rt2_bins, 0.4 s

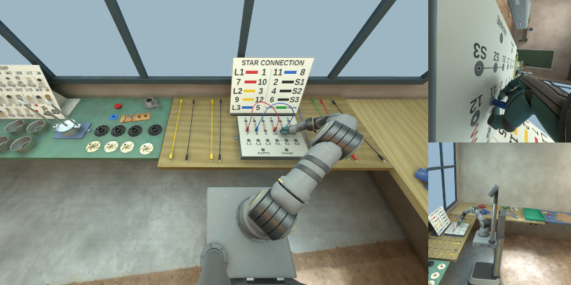R 493 -221 49, 64 26 -72, -38 93 0, 9, tips 14 23 90, 15 52 92, 6 38 54. Base. Head 0 57. Camera 10 157 664, 54 0 -84, 0 -100 0

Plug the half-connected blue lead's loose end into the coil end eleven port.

0 128 128 129 128 128 128 221 128 128 128 128 127 128 128 128 132 128 128 128 128 128
